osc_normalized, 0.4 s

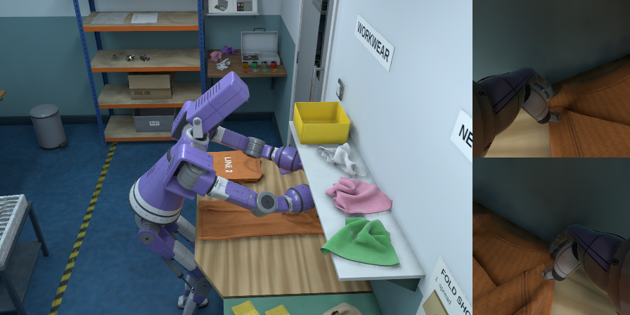R 708 -96 813, -5 1 -100, 100 -8 -5, 40, tips 15 19 125, 21 74 126, 4 74 125, -13 75 122. L 703 106 811, -5 -2 -100, -96 -26 5, 40, tips 15 -19 124, 21 -74 125, 4 -75 126, -13 -75 122. Base. Camera 174 -1499 2141, 4 83 -56, 100 -4 1

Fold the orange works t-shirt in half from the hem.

[0.006, -0.002, -0.093, 0.000, 0.000, 0.000, 0.16, 0.000, 0.000, 0.000, 0.000, 0.000, 0.000, 0.000, 0.000, 0.000, 0.000, 0.000, 0.000, 0.005, -0.003, -0.090, 0.000, 0.000, 0.000, 0.15, 0.000, 0.000, 0.000, 0.000, 0.000, 0.000, 0.000, 0.000, 0.000, 0.000, 0.000, 0.000, 0.000, 0.000, 0.000]
